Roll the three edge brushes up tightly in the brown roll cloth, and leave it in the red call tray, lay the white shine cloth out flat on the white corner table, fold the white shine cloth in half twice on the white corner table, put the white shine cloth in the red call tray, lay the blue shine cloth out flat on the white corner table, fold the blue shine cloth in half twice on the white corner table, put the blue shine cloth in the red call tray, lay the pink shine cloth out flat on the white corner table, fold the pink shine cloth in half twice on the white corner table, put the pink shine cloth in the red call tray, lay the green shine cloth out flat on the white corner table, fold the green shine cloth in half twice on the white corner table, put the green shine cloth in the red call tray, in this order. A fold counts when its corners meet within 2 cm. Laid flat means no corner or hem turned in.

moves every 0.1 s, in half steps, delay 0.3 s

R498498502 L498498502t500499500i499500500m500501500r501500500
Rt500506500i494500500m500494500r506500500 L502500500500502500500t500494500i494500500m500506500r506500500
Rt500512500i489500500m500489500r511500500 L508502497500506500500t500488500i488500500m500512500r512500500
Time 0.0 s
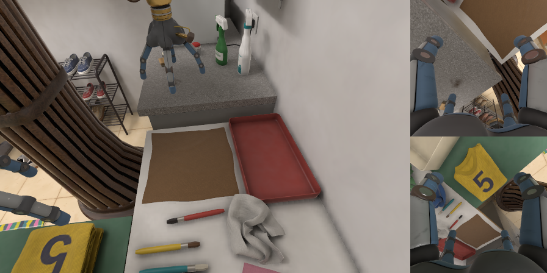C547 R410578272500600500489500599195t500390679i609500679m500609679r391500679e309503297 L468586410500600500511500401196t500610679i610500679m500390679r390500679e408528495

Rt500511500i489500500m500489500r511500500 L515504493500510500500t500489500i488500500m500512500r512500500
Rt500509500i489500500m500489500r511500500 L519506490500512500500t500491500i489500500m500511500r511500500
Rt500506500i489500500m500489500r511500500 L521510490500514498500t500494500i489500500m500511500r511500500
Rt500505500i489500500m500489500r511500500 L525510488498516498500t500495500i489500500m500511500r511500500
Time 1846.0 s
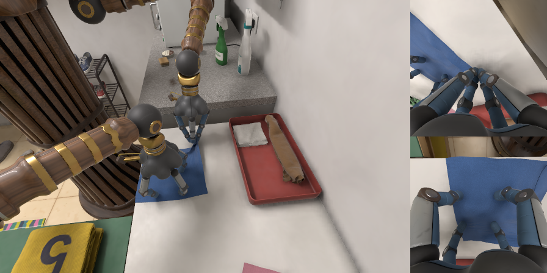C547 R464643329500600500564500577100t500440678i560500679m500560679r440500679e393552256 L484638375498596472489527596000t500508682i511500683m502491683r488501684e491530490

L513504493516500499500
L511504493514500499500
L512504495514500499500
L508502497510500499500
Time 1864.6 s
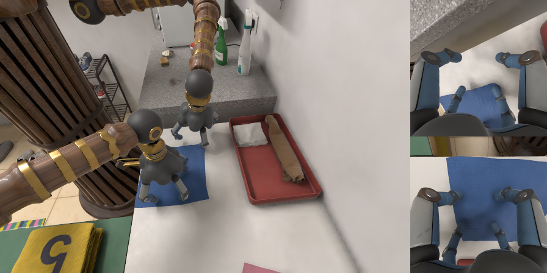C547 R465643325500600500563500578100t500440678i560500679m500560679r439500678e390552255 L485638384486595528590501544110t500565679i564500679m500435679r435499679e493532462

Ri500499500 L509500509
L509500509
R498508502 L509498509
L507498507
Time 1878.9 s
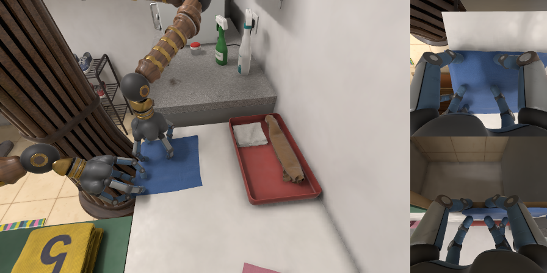C547 R436647328570571508542449575045t500468678i534500679m500532678r468500678e306570262 L448643366500600501563500578100t500560679i560501679m500440679r440500678e492536453

R496494496 Li502498501
R496494498t500502499i495501498m500497499r503500499
R496494498r503500499
R496496498t500502500i497500499m500497499r504500499 Li501499501
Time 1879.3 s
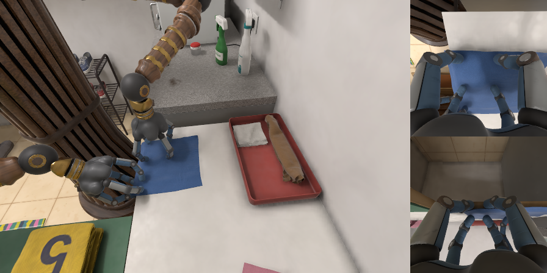C547 R436646326570571508542449575035t500472677i528499677m500527676r473500676e306568261 L448643366500600500563500578100t500559679i560500679m500440679r440500679e492536453

R498496498t500503500i496500499m500496499r504500499
R498494498t500504499i495500498m500495498r505500498
R498494498t500504498i494500498m500494498r505500498
R498494498t500505498i494500498m500494498r506500498 Li501499500m500500499
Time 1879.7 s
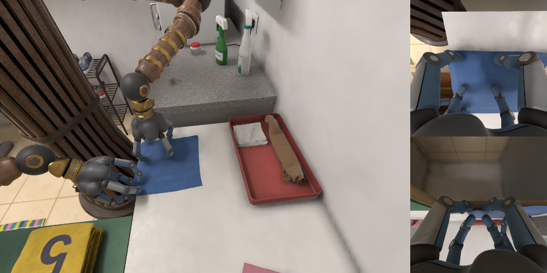C547 R435645325570571508542449575030t500475677i524500675m500524675r477500675e305567261 L448643366500600500563500578099t500559679i560500679m500440679r440500679e492536453

R498494498i495500498m500494498r505500498
R496496498i498500499m500498499r503500499 Li500499500
R496498496t500501500i498500500m500498500r502500500 Lr499501500
R496498496t500501500
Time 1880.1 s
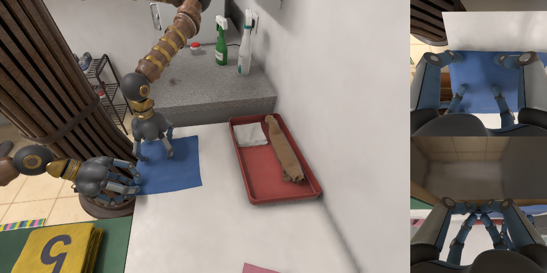C547 R435644325570571508542449575017t500480675i517500673m500517673r483500673e305566260 L448643366500600500563500578099t500559679i560500679m500441679r441500679e492536453

R496498498
R496498500t500502500i498500500m500499500r501500500
R496498500m500499500r502500500
R498498500t500504499i496500498m500496498r505500498
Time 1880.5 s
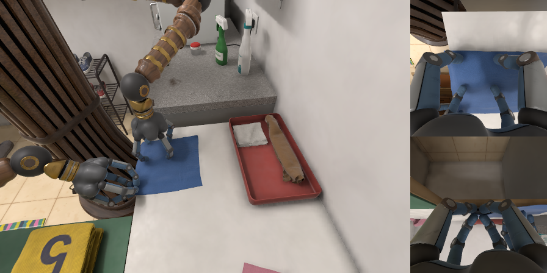C547 R434644324570571508542449575014t500481674i516500673m500515673r485500673e304565260 L448643366500600500563500577099t500559679i560500679m500441678r440500679e492536453

Rt500494505i509500506m500509506r491500506
Rt500497505i506500506m500506506r494500506
Rt500498503m500505505r495500505
Rt500504500i498500501m500498501r502500501 L498498502500500500500i499499501
